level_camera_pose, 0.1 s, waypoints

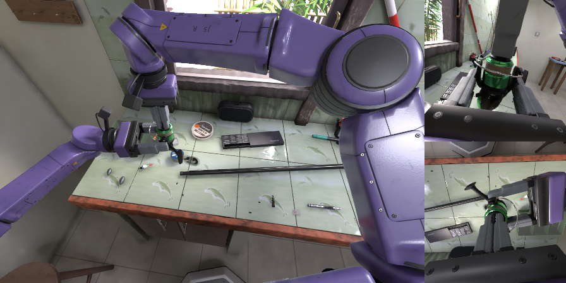R -127 346 351, 0 100 -1, -100 0 -2, 6. L -134 403 350, 100 0 8, 8 -1 -100, 62. Base. Head -9 50. Camera 657, 0 77 64, 100 0 0
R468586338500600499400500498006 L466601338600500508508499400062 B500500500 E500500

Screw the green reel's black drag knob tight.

R468586338500600500442500582006 L466601338600500508508499400052 E501500
